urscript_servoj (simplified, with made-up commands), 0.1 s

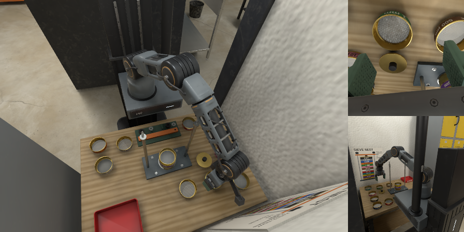R joints -18 54 70 0 57 5, 604 181 123, -1 -1 -100, 24 -97 0, 94. Torso joints 486. Base. Camera 689 -90 807, -52 25 -82, 33 94 8
servoj([-0.3220, 0.9382, 1.2155, -0.0043, 0.9945, 0.0787])
rq_move(0)
set_torso([0.486])
set_base([0.000, 0.000, 0.0000])

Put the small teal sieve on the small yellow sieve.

servoj([-0.4095, 0.9971, 1.1678, -0.0121, 0.9115, 0.1546])
